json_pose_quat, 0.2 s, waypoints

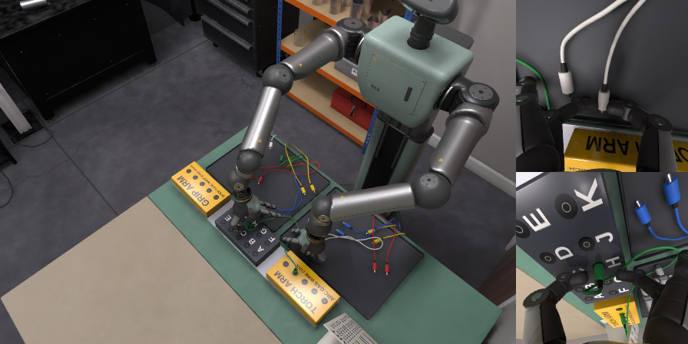R 702 -79 62, 1 25 -97, -96 26 5, 36, tips 0 -28 129, 23 103 129, 0 26 131, -23 101 131. L 610 113 2, 1 -6 -100, -3 100 -6, 7, tips 0 14 126, 23 -95 136, 0 -10 129, -23 -95 136. Base. Camera 1116 421 1271, -39 -44 -81, -73 68 -1
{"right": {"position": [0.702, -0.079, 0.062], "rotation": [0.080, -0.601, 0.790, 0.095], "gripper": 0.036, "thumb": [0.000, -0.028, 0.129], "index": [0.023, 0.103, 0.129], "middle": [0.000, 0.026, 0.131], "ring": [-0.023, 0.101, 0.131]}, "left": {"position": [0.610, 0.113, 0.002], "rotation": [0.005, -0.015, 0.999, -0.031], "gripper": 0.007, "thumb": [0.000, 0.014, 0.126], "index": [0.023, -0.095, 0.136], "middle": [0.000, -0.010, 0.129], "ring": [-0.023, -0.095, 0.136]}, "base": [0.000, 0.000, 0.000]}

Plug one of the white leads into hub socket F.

{"right": {"position": [0.702, -0.078, 0.062], "gripper": 0.035, "thumb": [0.000, -0.027, 0.129], "ring": [-0.023, 0.103, 0.128]}, "left": {"position": [0.610, 0.115, -0.001], "rotation": [0.004, -0.017, 1.000, -0.026], "gripper": 0.000, "thumb": [0.000, 0.000, 0.118], "index": [0.023, -0.089, 0.140], "middle": [0.000, 0.015, 0.111], "ring": [-0.023, -0.089, 0.140]}}
